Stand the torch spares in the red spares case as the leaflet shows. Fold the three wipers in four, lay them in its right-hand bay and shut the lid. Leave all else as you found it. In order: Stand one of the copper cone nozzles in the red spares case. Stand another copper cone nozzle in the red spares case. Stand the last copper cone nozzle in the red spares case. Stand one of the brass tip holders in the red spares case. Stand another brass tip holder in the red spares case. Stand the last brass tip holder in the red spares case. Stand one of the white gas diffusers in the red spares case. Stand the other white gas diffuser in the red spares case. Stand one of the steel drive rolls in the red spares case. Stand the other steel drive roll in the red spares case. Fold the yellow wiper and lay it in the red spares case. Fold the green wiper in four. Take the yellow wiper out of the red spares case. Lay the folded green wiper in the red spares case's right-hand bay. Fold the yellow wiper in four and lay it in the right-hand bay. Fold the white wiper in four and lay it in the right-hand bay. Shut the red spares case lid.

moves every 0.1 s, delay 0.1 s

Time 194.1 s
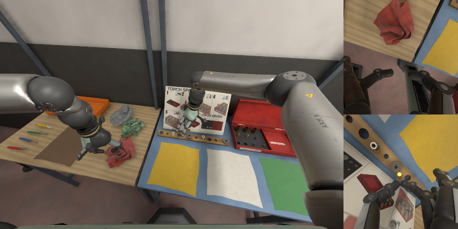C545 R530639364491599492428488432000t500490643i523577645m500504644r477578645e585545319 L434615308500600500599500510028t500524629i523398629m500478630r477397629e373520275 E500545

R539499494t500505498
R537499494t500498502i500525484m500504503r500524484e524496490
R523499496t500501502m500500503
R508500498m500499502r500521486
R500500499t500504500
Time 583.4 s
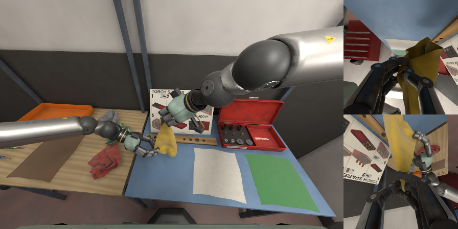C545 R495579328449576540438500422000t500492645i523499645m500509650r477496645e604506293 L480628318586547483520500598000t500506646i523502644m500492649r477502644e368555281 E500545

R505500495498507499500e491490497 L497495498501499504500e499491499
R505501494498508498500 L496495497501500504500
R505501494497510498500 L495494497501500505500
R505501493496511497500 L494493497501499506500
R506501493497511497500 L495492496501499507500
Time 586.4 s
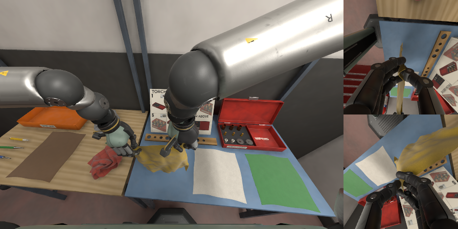C545 R511595306509599512419501558000t500492645i523499645m500509650r477496645e575496299 L462607307523597496509503600000t500505645i523502644m500491649r477502644e379519284 E500545

R503507493494513503500 L501494496499500508500
R503506494495513503500 L501494496499500507500
R502506494495512503500 L501495496499500507500
R502506495496510503500 L501496497499500506500
R502505495496509502500 L501496497499499505500
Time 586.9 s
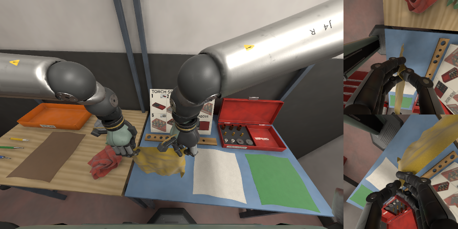C545 R512599303505600499435504576000t500492645i523499645m500509650r477496645e580501302 L462605305509599493508506599000t500505645i523502644m500491649r477502644e387513289 E500545

R502505495496508502500 L500496497499499505500
R502504496497507502500 L500496497499500505500
R502503497498506501500 L501497498500500504500
R502502497498506501500 L501498498500500503500
R501502497498505501500 L500498498500500502500
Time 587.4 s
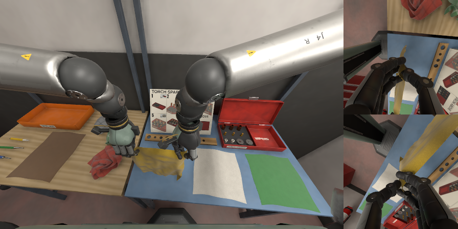C545 R513602302501600493446507584000t500492645i523499645m500509650r477496645e583505304 L461603305501600492506508599000t500505645i523502644m500491649r477502644e393509291 E500545

R500501497499503501500 L500498498500500502500
hold
R501500498
hold
hold
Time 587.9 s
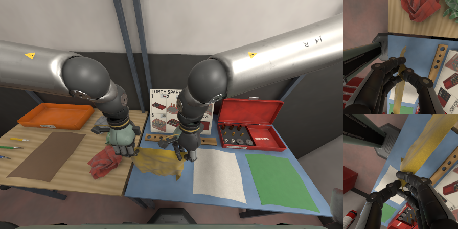C545 R513603301500600492449507586000t500492645i523499645m500509650r477496645e584506304 L461603304499600492506508599000t500505645i523502644m500491649r477502644e394508291 E500545

hold
hold
R500501500499500500500 L500501500499500500500
R500504502 L500503501
R501506503499500500500 L500506503498500500500
R501507504498500501500 L501508504498500500500
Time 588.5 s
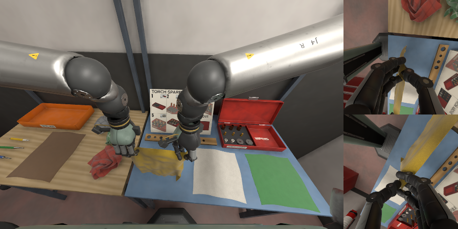C545 R513604302500600490449508586000t500492645i523499645m500509650r477496645e584507306 L461604305499600490506510599000t500505645i523502644m500491649r477502644e394510293 E500545

R501509506498501501500e500506504 L501510506498500500500
R501511507498501500500e498506505 L501511507498500500500
R501513508497500500500e497509506 L501512508498500500500e507505509
R501514509 L501514509498500500500e508506509
R502515511498500500500 L501515511498500501500
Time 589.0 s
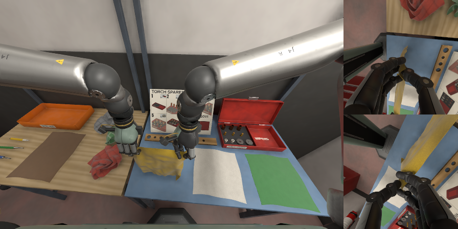C545 R513610306499599485450512585000t500492645i523499645m500509650r477496645e583511308 L461611309499599486506514599000t500505645i523502644m500491649r477502644e397513297 E500545

R502515512 L501515512498500500500
R502515513499500500500 L501515513499500500500
R502515513 L501515513
R502515513 L501514513
R501514512 L501514513
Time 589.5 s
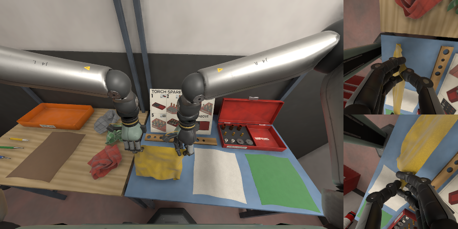C545 R514618313499598483450515585000t500492645i523499645m500509650r477496645e581517312 L462619316499599483506517598000t500505645i523502644m500491649r477502644e401518302 E500545

R502514513501500500500 L501514513
R502515514502500500500 L501514514502500500500
R502515514 L501514514
R502514514 L501514513
R502513513502500500500e495506504 L502514513501500500500
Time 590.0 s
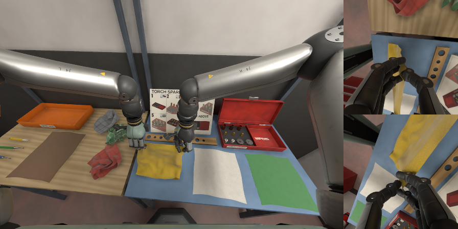C545 R514627321499599484450514585000t500492645i523499645m500509650r477496645e579523315 L462627325499599484506516599000t500505645i523502644m500491649r477502644e404523307 E500545

R502513514e494505504 L502514514502500500500
R502513514502500500500 L501513514
R502513514502500500500 L501512515502500500500
R502513515 L501512515502500500500
R502513515502500500500 L501512515502500500500
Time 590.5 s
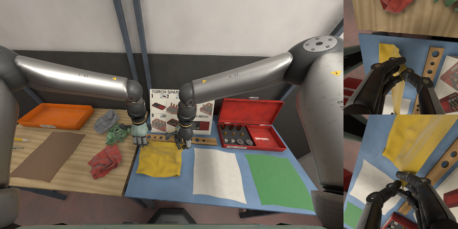C545 R514635330499599487450511586000t500493645i523499645m500509650r477496645e576527317 L463635333499599486506514599000t500505645i523502644m500491649r477502644e408528311 E500545

R502512514 L501512514502500500500
R501510513502500500500 L501511513502500500500e508506505
R501509511502500500500 L501509512502500500500e508504504
R502508510502500500500 L501507511502500500500
R502506509 L501506508
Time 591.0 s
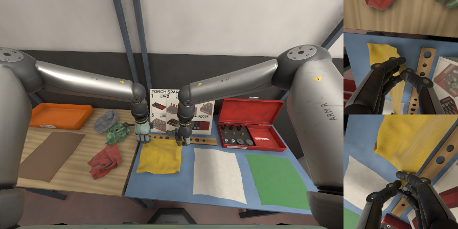C545 R515641338499599489450509586000t500493645i523499645m500509650r477496645e574531318 L463641341499599489507511599000t500505645i523502644m500491649r477501644e412530313 E500545

R501505507501500500500 L501505507
R501504505 L501504505501500500500
R501503504501500500500 L501503504
hold
hold
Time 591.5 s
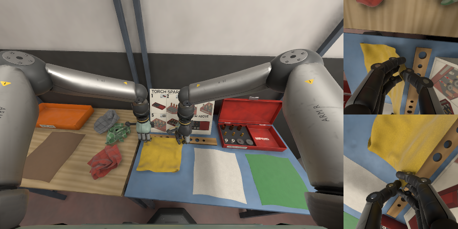C545 R515644342499600491450508586000t500493645i523499645m500509650r477496645e573532319 L464644345499600490507510599000t500505645i523502644m500491649r477501644e414532314 E500545

hold
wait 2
R500499499 L499499499
hold
L499499499
hold
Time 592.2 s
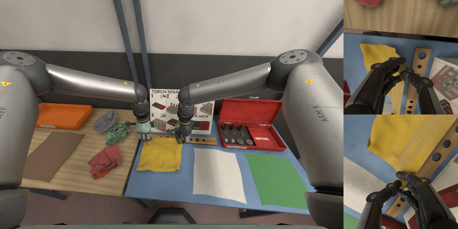C545 R515643342499600491450508586000t500493645i523499645m500509650r477496645e573532319 L463644345499600490507510599000t500505645i523502644m500491649r477501644e414532314 E500545

hold
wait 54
R501496500 L501496500
R501493502500501500500e498494499 L501493502501499499500
R501489504500503500500 L501489504
R501486504501504499500 L501485505
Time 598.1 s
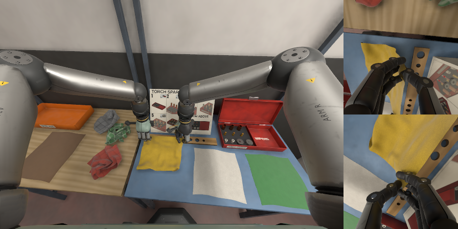C545 R515641343499600491452508587000t500494644i523499645m500509650r477496645e573530318 L463642346500600491506509599000t500505645i523502644m500491649r477501644e413531313 E500545

R502481505501504499500 L502481505
R503478506500505500500 L502478506
R502477506500504500500 L502476505501500500500
R502476504501503499500 L502476504
R501476501 L500476501501500500500
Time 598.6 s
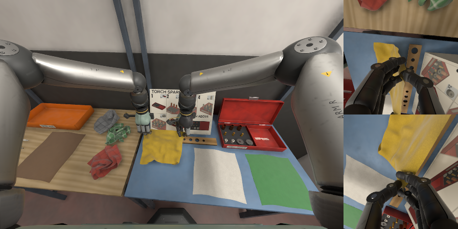C545 R516630346500600492458507591000t500494644i523499645m500509650r477496645e574524316 L464630350500600492506508600000t500505645i523502644m500491649r477501644e413525311 E500545

R500475500502500500500e501485494 L500475500502500500500
R500476499e501484493 L500475499
R500475498502500500500 L500475498502500500500
R500475498502500500500 L500475497502500500500e500485493
R501475497502500500500 L500475497502500500500
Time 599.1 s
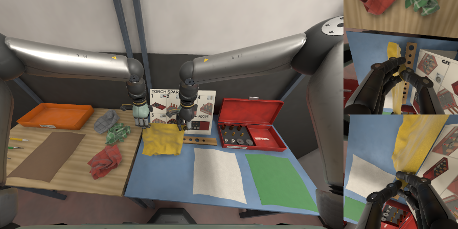C545 R516616346500600496458504591000t500494644i523499645m500509650r477496645e576516312 L464617350500600496506504600000t500505645i523502644m500491649r477501644e411517307 E500545

R500476497502500500500 L500476497502500500500
R500476497502500499500 L500476497502500500500
R500479497502500499500 L500479497502500500500
R500483497 L500483497
R501488498501500500500 L500487498501500500500
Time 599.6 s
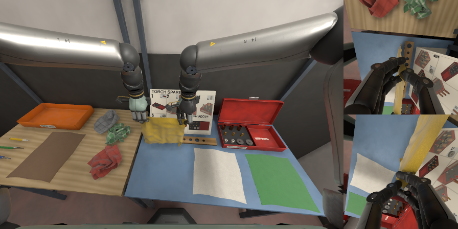C545 R516605345500600499458501591000t500494644i523499645m500509650r477496645e577510309 L464605349501600500506500600000t500505645i523502644m500491649r477501644e410511303 E500545

R501491498 L500491498
R500495498 L501495498
R500498499
L500499499
hold
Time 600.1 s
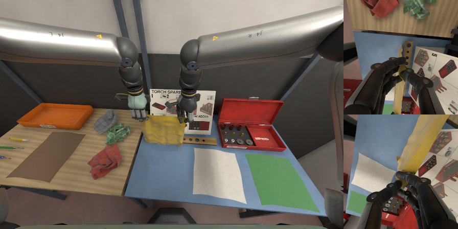C545 R516603345500600500458500591000t500494644i523499645m500509650r477496645e577509308 L464603348501600500506500600000t500505645i523502644m500491649r477501644e409510302 E500545

L500499499
hold
hold
hold
hold
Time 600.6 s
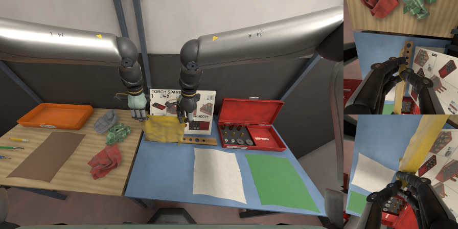C545 R516603345500600500458500591000t500494644i523499645m500509650r477496645e577509308 L464603349501600500506500600000t500505645i523502644m500491649r477501644e409510302 E500545

hold
hold
hold
hold
hold
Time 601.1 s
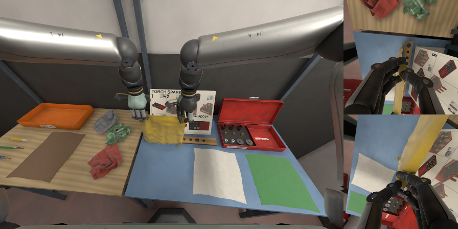C545 R516603345500600500458500591000t500494644i523499645m500509650r477496645e577509308 L464603349501600500506500600000t500505645i523502644m500491649r477501644e409510302 E500545

hold
hold
hold
hold
hold
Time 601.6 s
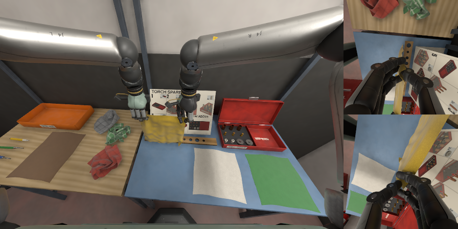C545 R516603345500600500458500591000t500494644i523499645m500509650r477496645e577509308 L464603349501600500506500600000t500505645i523502644m500491649r477501644e409510302 E500545

hold
hold
hold
hold
hold
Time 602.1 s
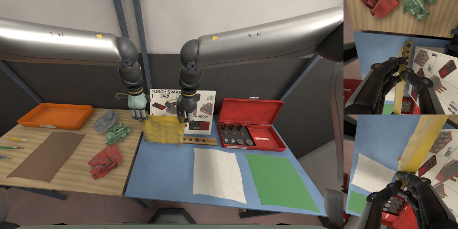C545 R516603345500600500458500591000t500494644i523499645m500509650r477496645e577509308 L464603349501600500506500600000t500505645i523502644m500491649r477501644e409510302 E500545

hold
hold
hold
hold
hold
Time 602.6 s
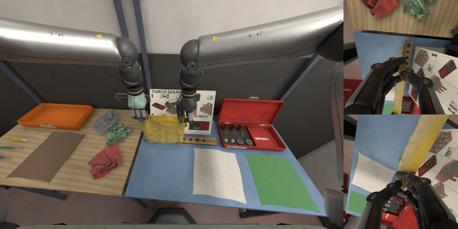C545 R516603345500600500458500591000t500494644i523499645m500509650r477496645e577509308 L464603349501600500506500600000t500505645i523502644m500491649r477501644e409510302 E500545

R502501498 L502501499
R503503498501499500500 L503503499
R504504498500498500500 L504504498
R505505498500498500500e501501500 L505505498
R507507498500497500500e503502500 L506507498501500501500
R508509497500496500500e505504501 L507509497
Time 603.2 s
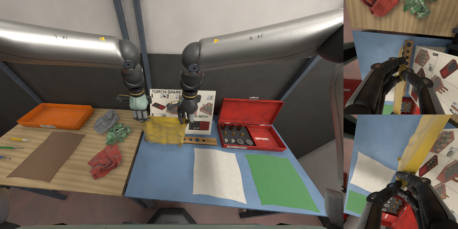C545 R518605345500600500456500590000t500494644i523499645m500509650r477496645e579509308 L466606349500600500506500600000t500505645i523502644m500491649r477501644e411511304 E500545

R507511496500496501500e505505502 L507510496
R505512494500495500500e505506502 L506511494
R501511489e503506503 L502511490
R497509486e501505503 L497510486
R493507483e499504503 L493508483
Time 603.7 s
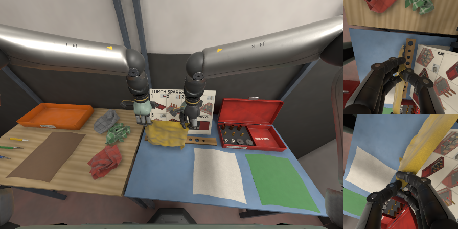C545 R520611342500600500450500587000t500494644i523499645m500509650r477496645e581512308 L468612345500600501506499600000t500505645i523502644m500491649r477501644e410514305 E500545

R491507482e497504503 L491507482
R492507482e497504503 L492507482
R493508483e498504503 L493508483
R495509483500500501500e498505503 L494509483
R496509482 L496509483
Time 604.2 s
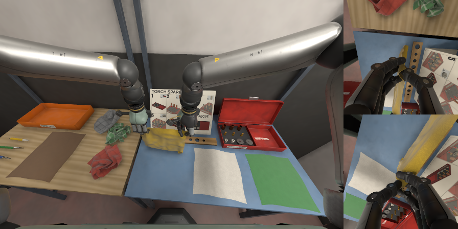C545 R516616333500600500450500587000t500494644i523499645m500509650r477496645e580513310 L464616336500600501506499600000t500505645i523502644m500491649r477501644e404516303 E500545

R497510482 L497509482
R497510482 L497510482e496503500
R497510483 L497511482
R498511483 L497511483
R498512483 L498512484
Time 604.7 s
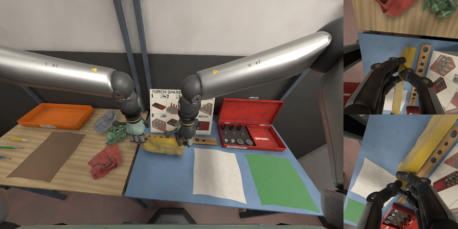C545 R514622324500600500450500586000t500494644i523499645m500509650r477496645e580517312 L462623327500600501506499600000t500505645i523502644m500491649r477501644e401518303 E500545

R499512484 L499512484
R500512484 L500512484
R500512484 L500512484
R499512483 L499512484
R499512483e493505503 L499512484
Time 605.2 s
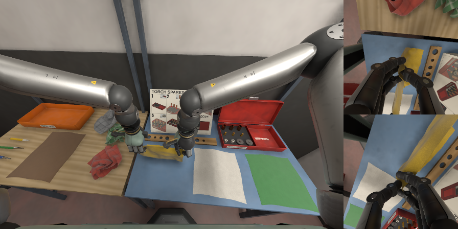C545 R514629316500600500450500586000t500494644i523499645m500509650r477496645e578521314 L462630319500600501506499600000t500505645i523502644m500491649r477501644e399523304 E500545

R499512484 L499512484499500500500
R499512484499500500500 L499512484
R500512485 L499512484499500500500e502504503
R500512485498500500500 L500512485498500500500e503506504
R500511486 L500511487
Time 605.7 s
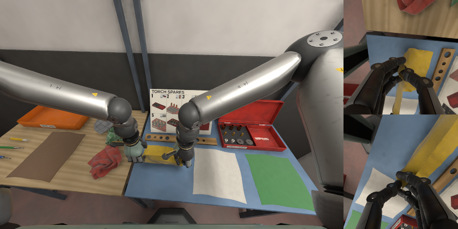C545 R513636308500600499450501586000t500494644i523499645m500509650r477496645e575525316 L461637311500600499506501600000t500505645i523502644m500491649r477501644e400526306 E500545

R500510487499500500500 L499510487498500500500
R499508488499500500500 L499508488
R499507490498500501500 L500507490499500500500
R500506492 L500506492
R501505493 L501505493499500501500
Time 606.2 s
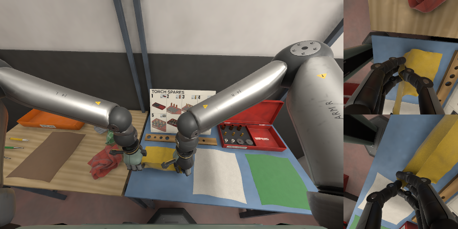C545 R513641302499600496450503586000t500494644i523499645m500509650r477496645e573529318 L461642305500600496506504600000t500505645i523502644m500491649r477501644e400530307 E500545

R501504494 L501504494
R501503495 L500503495
R500501496499500500500
R500500498
hold
